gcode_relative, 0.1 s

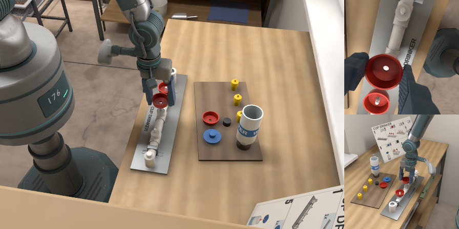R 481 52 104, 1 1 -100, -98 -18 -1, 51. Base. Camera 763 -561 795, -22 62 -75, 94 33 0

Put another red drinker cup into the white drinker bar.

G91 G1 X0.0 Y0.0 Z0.0 A0.0 B0.0 C0.0 S41.2
